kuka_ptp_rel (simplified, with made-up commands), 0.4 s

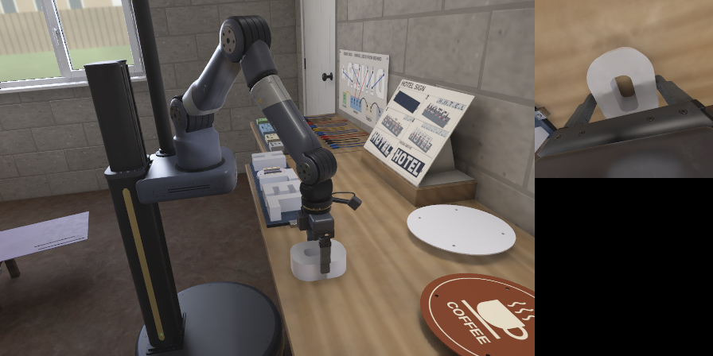R joints 57 61 76 0 44 -58, 338 -432 37, 0 0 -100, 1 -100 0, 106. Torso joints 565. Base. Camera 151 -1136 540, 10 92 -38, 99 -14 -7

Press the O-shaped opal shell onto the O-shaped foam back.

PTP_REL {A1 0.03, A2 -0.02, A3 -0.02, A4 0.00, A5 0.10, A6 -0.04}
GRIP(79.5)
